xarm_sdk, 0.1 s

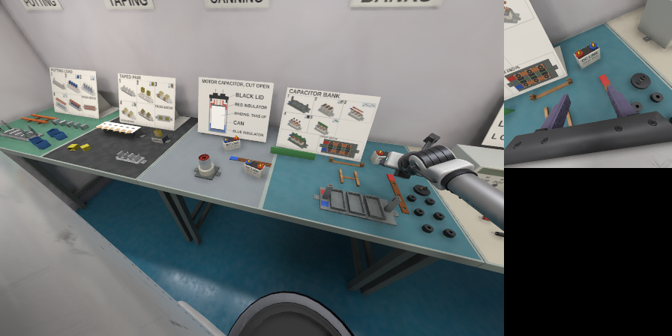R 911 -184 123, 76 1 -65, 1 -100 0, 68. Base. Camera 242 42 536, 64 37 -67, 50 -87 0
arm.set_servo_cartesian([910.7, -183.8, 123.2, 179.8, -49.7, 0.7])
arm.set_gripper_position(528)
base.move(0.0, 0.0, 0.0)

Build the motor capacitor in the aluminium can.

arm.set_servo_cartesian([933.2, -236.7, 115.0, 179.1, -50.0, -1.1])
